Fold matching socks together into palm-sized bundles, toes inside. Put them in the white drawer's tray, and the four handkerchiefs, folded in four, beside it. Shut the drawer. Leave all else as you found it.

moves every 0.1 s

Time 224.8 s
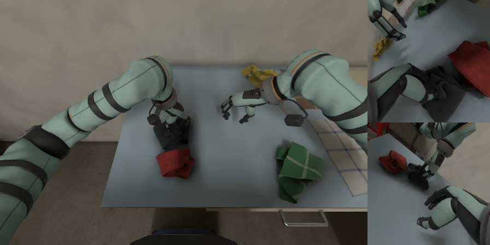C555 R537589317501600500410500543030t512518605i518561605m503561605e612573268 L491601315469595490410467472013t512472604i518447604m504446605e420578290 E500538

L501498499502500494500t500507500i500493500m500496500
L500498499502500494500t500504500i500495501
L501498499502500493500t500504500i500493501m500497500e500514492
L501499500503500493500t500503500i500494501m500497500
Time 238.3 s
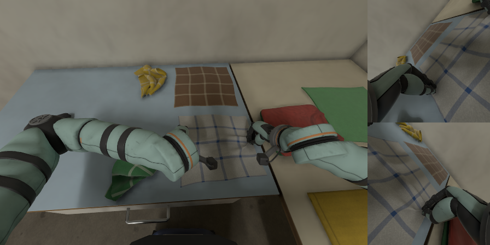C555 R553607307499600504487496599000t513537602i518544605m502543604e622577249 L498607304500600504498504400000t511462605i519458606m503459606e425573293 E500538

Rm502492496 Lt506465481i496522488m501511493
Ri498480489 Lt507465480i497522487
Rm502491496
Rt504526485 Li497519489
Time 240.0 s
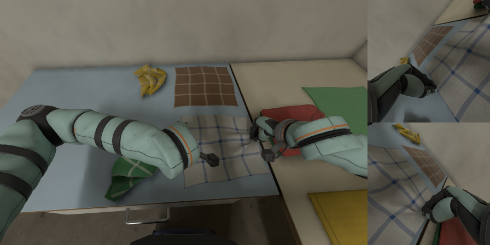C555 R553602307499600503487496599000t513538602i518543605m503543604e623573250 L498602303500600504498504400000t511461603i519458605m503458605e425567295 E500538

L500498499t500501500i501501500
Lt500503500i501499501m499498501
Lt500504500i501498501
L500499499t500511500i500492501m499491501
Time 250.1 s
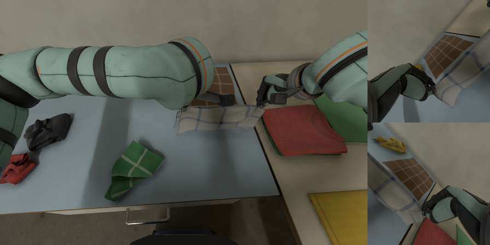C555 R551575318499600500495500600000t513538602i518543605m503543604e618556267 L499575315500600500505500400000t514464603i518453605m504456603e426541298 E500538

hold
hold
hold
hold
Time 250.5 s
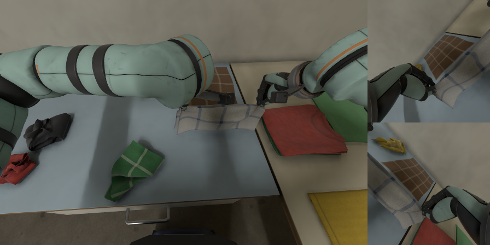C555 R551575318499600500495500600000t513538602i518543605m503543604e617556267 L499575315500600500505500400000t514464603i518453605m504456603e426540298 E500538

hold
R498498499
hold
hold
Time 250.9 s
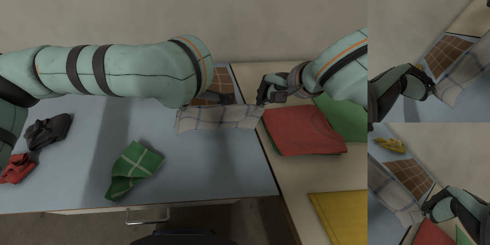C555 R551575318500600500495500600000t513538602i518543605m503543604e617556267 L499575315500600500505500400000t514464603i518453605m504456603e426540298 E500538

hold
hold
hold
hold
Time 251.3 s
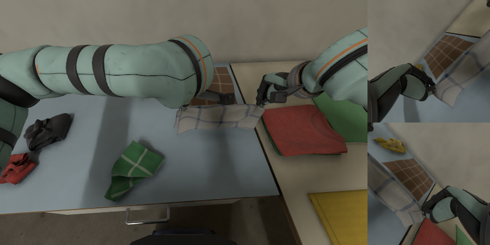C555 R551575318500600500495500600000t513538602i518543605m503543604e617556267 L499575315500600500505500400000t514464603i518453605m504456603e426540298 E500538

hold
hold
hold
hold
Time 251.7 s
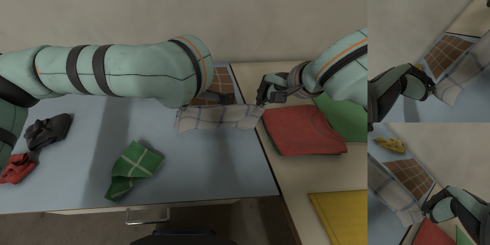C555 R551575318500600500495500600000t513538602i518543605m503543604e617556267 L499575315500600500505500400000t514464603i518453605m504456603e426540298 E500538

R499500495 L498499495
R499501490 L497501491
R499502486 L497502486
R499503484 L497503483
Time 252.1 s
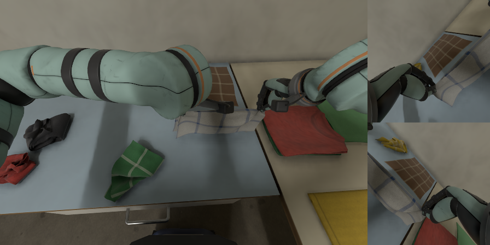C555 R551576314499600501495499600000t513538602i518543605m503543604e619555265 L498576311500600500505500400000t514464603i518453605m504456603e425539298 E500538

R499504485 L497504485
R499505489 L497506489
R499507495498500500500 L497508495499500500500
R498509500497500499500 L498509500498500500500e497516501
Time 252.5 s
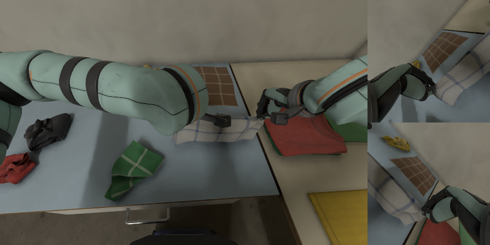C555 R550580310500600499495501600000t513538602i518543605m503543604e620556264 L497579308500600499505499400000t514464603i518453605m504456603e425539298 E500538

R498510504497500499500 L499510503497500500500e498520501
R499510506497500500500 L499511506496500500500
R499509507496500500500 L499509507496500499500
R499508507496500500500 L499507507497500499500
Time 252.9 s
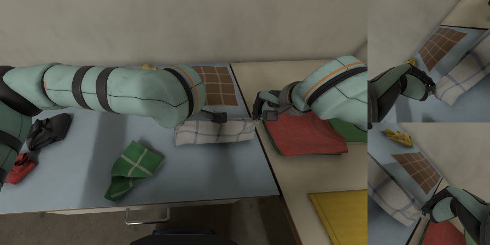C555 R550584313500600493494507600000t513538602i518543605m503543604e618559265 L497584310500600493505493400000t514464603i518453605m504456603e424546298 E500538

R499506508497500500500 L498507508497500500500
R499506510496500499500e492511507 L498506510496500500500
R499506511496500499500 L498506511496500499500
R498505511496500499500 L498506511496500499500
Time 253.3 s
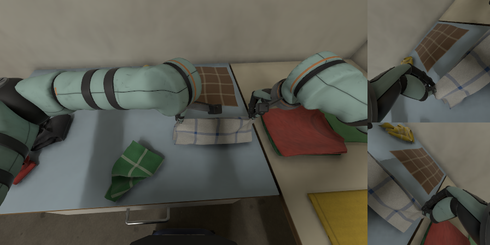C555 R550588318500599487494513599000t513538602i518544605m503543604e615563268 L497588315501599487505487401000t514464603i518453605m504456603e423552297 E500538

R498505511496500500500 L498505510496500500500
R499505510497500500500 L498505510496500500500
R499506510497501499500 L499506510496500499500
R499506510496500499500 L499507510497500499500e502516498
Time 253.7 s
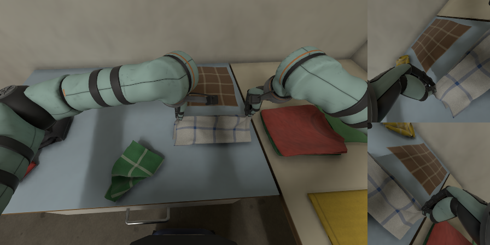C555 R550591323501598480495520598000t513538602i518544605m503543604e612564271 L496591320501598480505480402000t514464603i518453605m504456603e424556297 E500538

R499506510496500500500 L498507509497500500500e503515498
R499507509497500500500 L498506509496500500500
R499507509497500499500 L499506509496500499500
R499507509496500499500 L499507509497500499500
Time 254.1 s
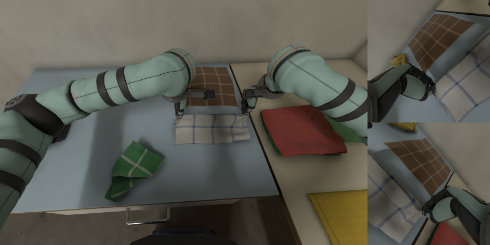C555 R549595327501597474495526596000t513539602i518544605m503543604e609566274 L496595325501597474505474404000t514464603i518453605m504456603e425560296 E500538

R499506509496500500500 L498507509497500500500
R498507509497500500500 L498507509496500500500
R499508509497500500500 L498508509496500500500
R499508509496500499500 L499509509496500499500
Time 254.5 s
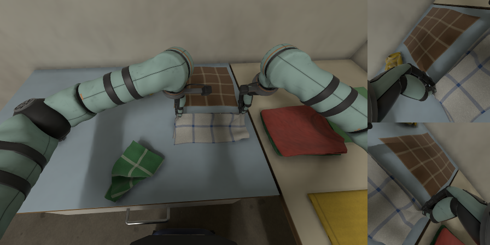C555 R549599332501595468495532595000t513539602i518544605m503543604e606568276 L496599329501595468505468405000t514464603i518453605m504456603e426563296 E500538

R499509510496500499500m501490495 L499510509496500499500
R499510510496501500500 L498511510496500500500
R499511509496500500500 L498511510496500500500
R499510508496500499500i498478488 L499510508496500499500
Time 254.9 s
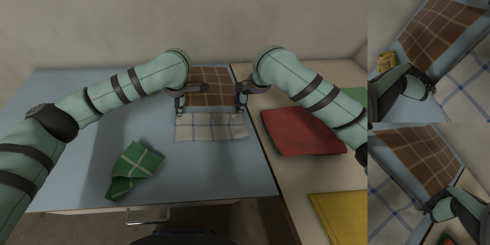C555 R549605336502592461495539592000t513539602i518544605m501542604e601570279 L496604334501592461504461408000t514464603i518453605m504456603e429566296 E500538

R499507506496500499500t504525486 L499507505497500499500
R499504503497500500500 L499504503497500500500
hold
R500499500t504525485
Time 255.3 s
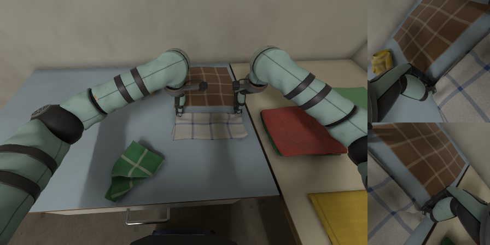C555 R549607338502591458495542590000t513539602i518544605m501542605e599571281 L496606335502590457504457410000t514464603i518453605m504456603e431568296 E500538

hold
R499498499
hold
R500498500499500499500 L499499501
R500498502498500499500 L499498503498500500500
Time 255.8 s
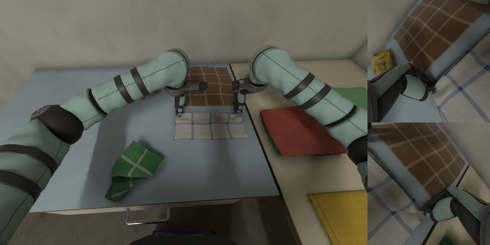C555 R549607338502590457495543590000t513539602i518544605m501542605e599570281 L496606335502591458504458410000t514464603i518453605m504456603e431568296 E500538

R499498504497500500500 L498498504496500500500
R499497506496500500500 L498498506496500499500i498521490
R499497506496500499500 L499497507496500499500
R499497505497500499500 L499497505497500500500
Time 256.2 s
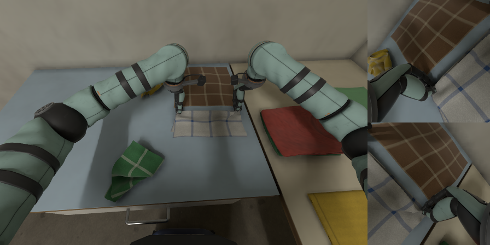C555 R549606340502588452495548588000t513539602i518544605m501542605e595569284 L495606338502587452504452413000t514464603i518453605m504456603e434566296 E500538

R499498502498500500500 L499498503498500500500i498521489m500508496
R500498500499500500500 Lt503473484
hold
hold
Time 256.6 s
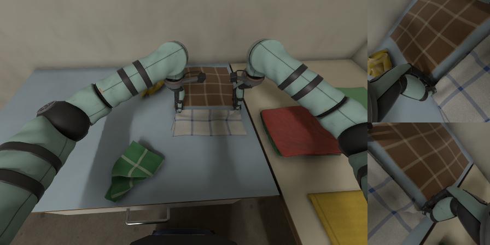C555 R549606341502587450495550587000t512539602i518544605m501542605e594568285 L495606339502587450504450414000t514464603i519453605m504457603e435566296 E500538

hold
R500498499501500500500t504525486i498479489 L499498499501500500500t503473485
R500498499502500500500t503518491i498484492m503493496 L499498499502500500500t502480490i498516493m500504498
R499497500502500500500t501502499i499496498m502501499e497505500 L499498500502500500500t500495498i499505498m500498501
R499497501502500500500t500494502i500502500m501503501 L499497501503500500500t499506501i499499500m500495502
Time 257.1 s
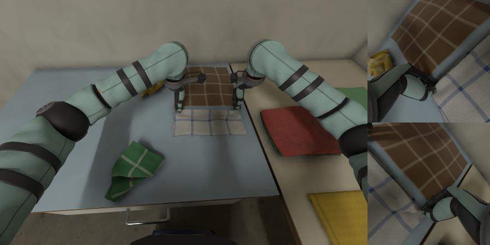C555 R549606342502588452495548588000t513539602i518544606m503543605e594569284 L495606339502588452504452413000t514464603i519453605m503456604e435566296 E500538

R499497501503500500500t500486502i499509500m500510500 L499497501503500500500t498510502i499495500m500491502
R500496501504500500500t500489502i499503499m500505500 L499497500503500500500t498509502i499497500m500494502
R500496501504500500500t500487501i499508499m501509500 L499496500504500500500t499510501i500493500m500492500
R499496500503500500500t500497500i500502500m500502500 L499495501504500500500t500503500i500498500m500498500
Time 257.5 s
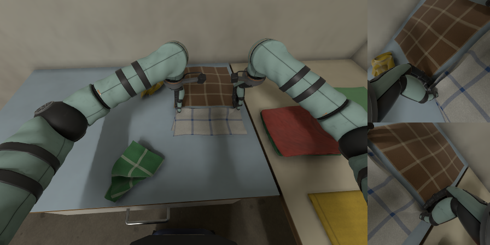C555 R549605343502590457495544590010t513528604i517550605m503551605e595570283 L495605340502590456504456410012t512473605i517449605m503448606e434566296 E500538

R499495500504499500500t500495500i500506500m500506500 L499495501504500500500t500504500i500495500m500496500
R499494500505498500500t500499500i501502500m500502500 L500494500505501500500t500501500i500498500m500499500
R499490500507497501500t500496500i500505500m500505500 L500491499506503500500t500504500i500496500m500496500
R499487499508495501500i500502500m500502500 L499487499508505500500t500502500i500498500m500498500
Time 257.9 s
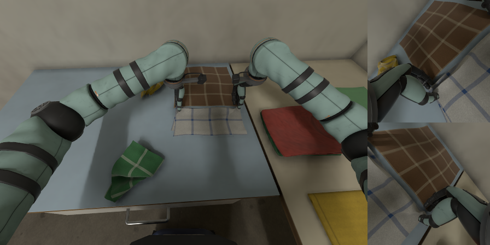C555 R549603343503593464492536593019t513524604i518555605m503555605e597570282 L495603341501593463502463407019t512476605i518445605m503445605e432565296 E500538

R499484498509494501500t500496500i500504500m500504500 L499484498509506500500t500504500i500496500m500496500e495502499
R500484498509494501500i500502500m500502500 L500484498509506500500t500502500i500498500m500498500
R500487499508495501500t500496500i500504500m500503500 L500486499508506500500t500504500i500496500m500496500
R499490499506496501500m500502500 L500490499506505500500
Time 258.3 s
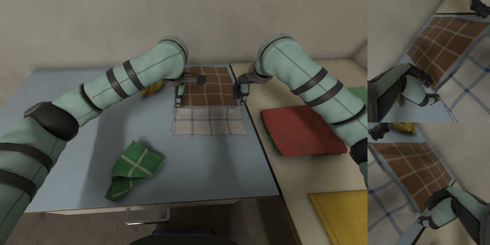C555 R549597344504597477484523596026t512520604i518559605m503559605e600570280 L495597342498597476493476403026t512480605i518441605m503441605e429565296 E500538

R499494499503498501500m500502500 L499494498504502500500m500498500
hold
hold
L500499499
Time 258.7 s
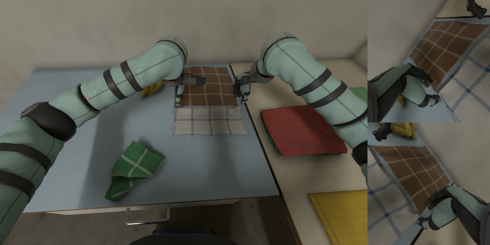C555 R549596344504598480482521596030t512518604i518561605m503561605e601571279 L495596342498598480492480402030t512482605i518439605m503439605e428565296 E500538

R499498499500499500500 L500499499500501500500
R499498498501496500500 L499498498500504499500
R499498498501492501500t500499500i500501500m500501500 L499498496501508499500t500501500i500499500m500499500
R498498499501489501500 L499498494502511499500
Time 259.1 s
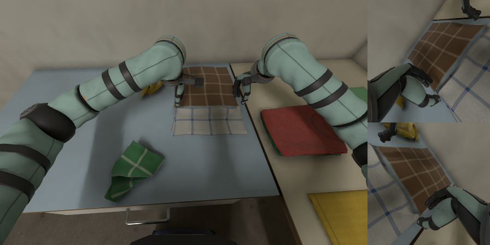C555 R548596344504598481475520595031t512518604i518561605m503561605e601571279 L495596341497598480485480403030t512482605i518439605m503439605e427566295 E500538

R498497499502488502500 L498497492502512498500
R498497498502487502500 L497497490501513498500
R497497497502485502500t500499500i500501500m500501500 L498498489501515498500t501501500i500499500m500499500
R496497498502484502500 L498497487502516498500
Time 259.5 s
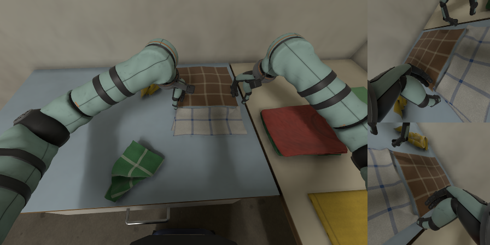C555 R548596343505599484456516588032t512517604i518562605m503562605e601573278 L495595338496599484465483408032t512483605i518438605m503438606e423569293 E500538

R496497498502484502500m500501500e494509500 L498497486502516498500t500502500m500499500
R496497497502483502500t501499500 L498497485502517498500
R496497498502482502500t501499500i500501500m500501500 L497497484502518498500i500499500m500499500
R496497498502482502500 L497497484502518498500t500501500
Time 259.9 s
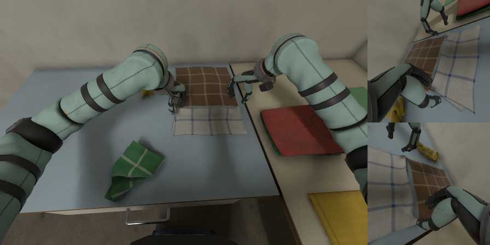C555 R546595343506599489434512574034t513516604i518563605m503563605e600576277 L494595332495599489442488420034t513484605i518437605m503437606e417573291 E500538

R495497498502482503500t500499500m500501500 L497497484502518498500i500499500
R496497498502482503500t500499500 L497497485502518498500
R496497497502482502500t500498500i500501500m500501500 L497497485502518498500t500501500i500499500m500499500e494511493
R496497497502483502500 L498497485502518498500
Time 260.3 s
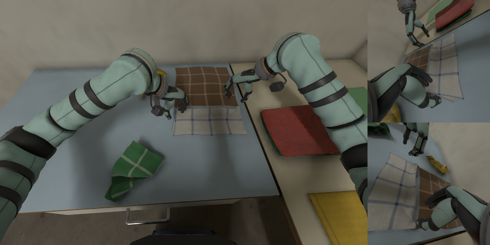C555 R544594343504600494415507553036t513515604i518564605m503564605e598577278 L493594325496600494421493439036t513485605i518436605m503437606e413576288 E500538

R497497498502483502500i500501500m500501500 L498498485502517498500t500501500i500499500m500499500
R497496498502484502500 L498498487502516498500t500501500
R497497498502485502500t500499500i500501500m500501500 L498498489502515498500t500501500i500499500m500499500
R498498498502486502500 L498497490501514498500
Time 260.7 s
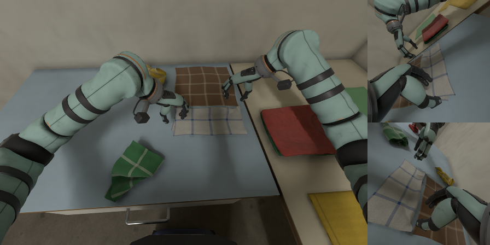C555 R543594343502600498405503530038t513514604i518564605m503565605e596577280 L492594320498600498408498460037t512486605i518436605m503436606e410579285 E500538

R498498498502488502500t500499500i500501500 L498498491501512499500t500501500i500499500m500499500
R498498499501489501500 L499498494501511499500
R499498499501491501500 L499498496501509499500
R500498499501495501500 L499498498501505499500
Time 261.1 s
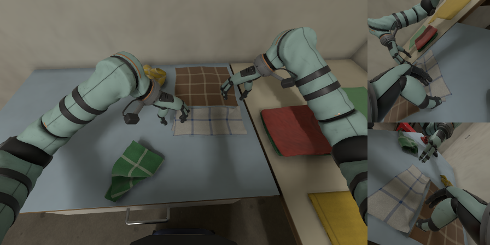C555 R542594343500600500401500513039t513513604i518565605m503565605e595576281 L491593318500600500403500476039t512486605i518435605m503435606e410580284 E500538

hold
L500499498
hold
hold
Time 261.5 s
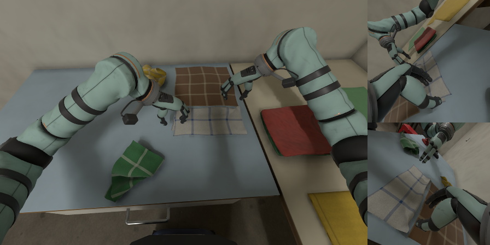C555 R543594342499600500401499512039t513513604i518565605m503565605e594576281 L491593317500600500403500478039t512486605i518435605m503435606e409580284 E500538

hold
R497499498500499500500 L503499500500501500500
R493499498 L508500501500503500500
R489500498500498500500 L514501501500504500500
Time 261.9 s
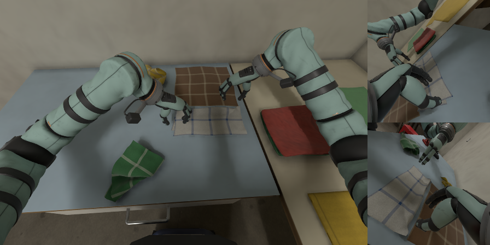C555 R541594342499600500401499511039t513513604i518565605m503565605e594576281 L494594318500600500402500480039t512486605i518435605m503435606e411580285 E500538

R485502497500497500500 L519501502500504500500e521504506
R481503496500497500500e485507505 L523502503500504500500e525505507
R479503496500497500500 L526503503500505500500
R478504496500496501500 L528504503501505499500
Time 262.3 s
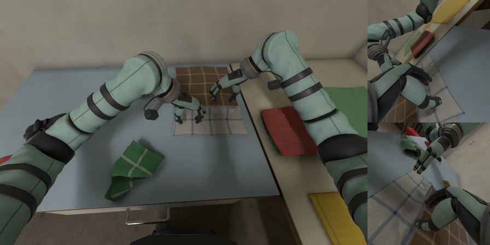C555 R532596341499600500400499506039t513513604i518565605m503565605e589578283 L505596319500600499401500488039t512486605i518435605m503435606e421581288 E500538

R477504496500496501500 L528504504501505499500
R478504496501497501500 L526505503501505500500
R480504496501497501500 L524505502501505500500
R484505496500497500500 L520504502501504499500
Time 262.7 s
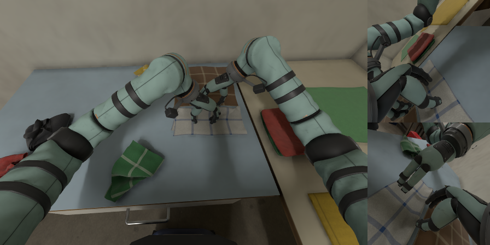C555 R523599340498600500400498500039t513513604i518565605m503565605e583580285 L516599321500600500400500495039t512486605i518435605m503435606e432581290 E500538

R488505497500498500500 L515505502500503499500
R492505498 L509505500500502499500
R497505499500499500500 L503505499
R499506499 L500506499501501500500
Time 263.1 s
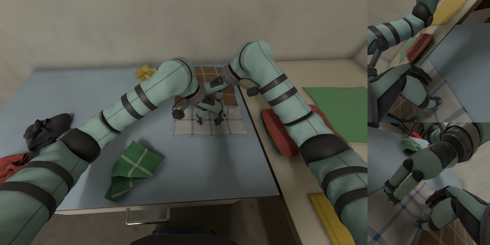C555 R520602340498600500400498498039t513513604i518565605m503565605e581582285 L520602322501600500400501498039t512486605i518435605m503435606e436582290 E500538

R499507498 L500507499
R499507499 L500508499
R500507499 L499507499
R500507499 L499506499
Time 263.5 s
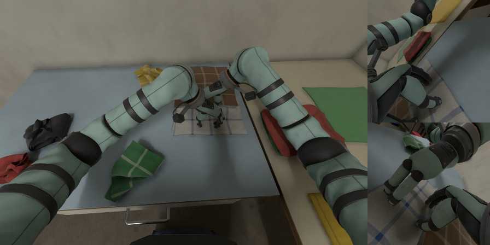C555 R520606340498600500400498498039t513513604i518565605m503565605e580584284 L520606322501600500400501499039t512486605i518435605m503435606e437584289 E500538

R499506499 L499506499
R500504499 L499504499
R500502499 L499502499
hold
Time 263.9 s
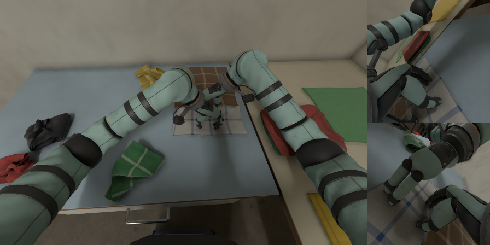C555 R520607340498600500400498498039t512513604i518565605m503565605e580585284 L520607322501600501400501499039t512486604i518435605m503435605e437585289 E500538

Rm501501500 Lt501501500
hold
Lm501499500
Rt501502500i500498500m500499500 Lt501499500i500502500m501502500
Rt501506500i500496500m500498500 Lt501495500i500503500
Rt501512498i500493499m500496499 Lt501490499i500506499m500504499
R500502499t502517497i499490498m500495499 Lt502486498i500509499m500505499
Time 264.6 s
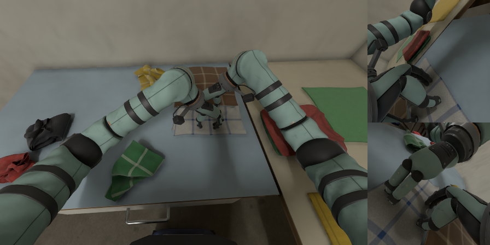C555 R520607340499600500400499498031t512518604i518561605m504563605e580585284 L520607322501600500400501499032t512483604i518438605m504437605e437585289 E500538

Rt502518496i499490498m500494499 Lt502485497i500509498m500505499
Ri500492499 Lt501487497i500508498m500505499
Rt500504500i500496500m500497500 Lt501494499i500505499m500504500
Rt499498502i500499501 Lt500501501i500501501
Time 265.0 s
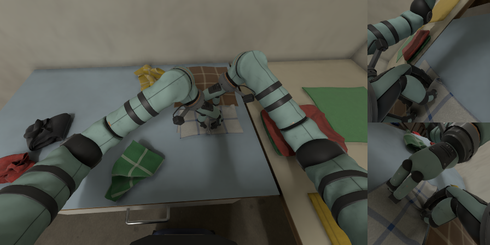C555 R520607340498600500400498498012t514531601i517554604m504558604e580585284 L520607322501600500400501499013t514470602i518446603m504443604e437585288 E500538

Rt499495503i500501501m500499501 Lt500504502
Rt499495502 Lt500505502i500498501m500500501
Rt499494502i500503501m500501501 Lt500506502i500497501m500499501
Rt499491502i500505501m500502501 Lt499508501i500495501m500497501
Rt499490502i500505501 Lt499508501i500495501
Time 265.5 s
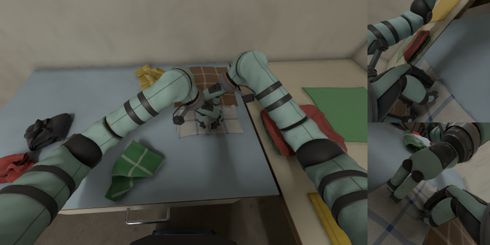C555 R520607340498600500400498498016t513527603i517555605m504558605e580585284 L520607322501600500400501499017t513474603i518445604m504443605e437585289 E500538

Rt499490502i500505501m500502501 Lt499509501i500495501
Rt500490501i501504500m500502500 Lt500507501i500495501m499497501
Rt500490501i501504500m500502500 Lt500507501
Rt500490500 L500502500t500506501i500496501
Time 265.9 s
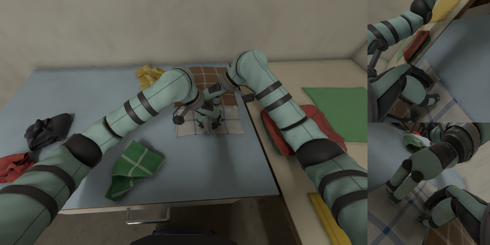C555 R520607340498600500400498498025t513522604i518560605m504560605e580585284 L520607322501600500400501499027t513480604i517441605m503440605e437585289 E500538

Rt500497500i500501500 Lt500499500i500501500m500501500
Rt500506500i499496500m500498500 Lt501491499i500505499m500503499
Rt501515497i499491498m500495499 Lt501485497i500509498m501505499
Rt502524493i499485496m500492498 Lt501484496i500509498
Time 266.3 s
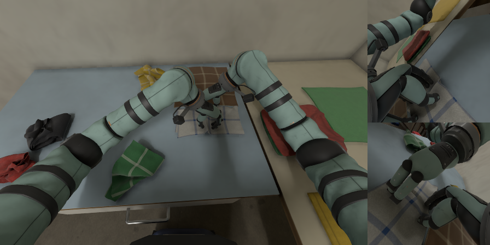C555 R520607340498600500400498498022t513523604i518558605m504559605e580585284 L520607322501600500400501499020t513476604i517444605m503443605e437585289 E500538

Rt503527489i500483494m500491497 Lt502481493i500512496m500507498
Rt502518492i500488496 Lt501488496i500508498
Rt501507498i500494499m500496500 Lt501494499i500505499
Rt500505499i499495499
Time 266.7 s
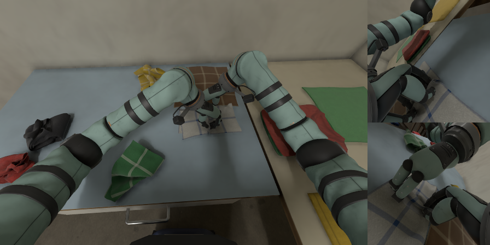C555 R520608340498600500400498498000t514538600i518549603m503551603e580585284 L520607322501600500400501499001t514464601i518451603m503449603e437585288 E500538

Lt500497500m500502501
Ri500494499m500497500 Lt501495499i499505499
Rt500505499i500495499 Li499506499m500503500
Rt501508497i500493498 Lt501492497i500508498m500504499
Rt502513494i499489496m500495498 Lt501489496i500510497m501505499
Rt502517492i499487495m500493497 Lt502486494i500512495m501506498
Rt503520489i499484493m501492496 Lt502482491i499515494m501507497
Rt503521489m501492497 Lt503479489i499517492m500508496
